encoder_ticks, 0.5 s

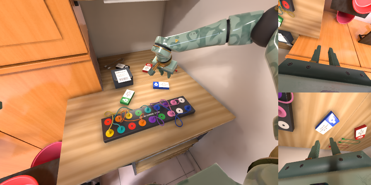R joints 126 41 -130 96 -126 88 -94, 588 -337 110, 23 -38 -90, 85 53 -1, 33. L joints 110 68 -70 135 124 -118 104, 452 274 266, 50 0 -87, 0 100 0, 26. Torso joints 244. Base. Head -20 47. Camera 182 -27 478, 64 -24 -73, -34 -94 0
3479,2511,574,3140,619,3054,981,33,3303,2824,1251,3584,3457,711,3236,26,244,0,0,2048,1819,2580

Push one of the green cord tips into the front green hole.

3352,2476,626,2817,678,2762,608,33,3302,2824,1251,3584,3457,711,3235,26,245,0,0,2048,1819,2580
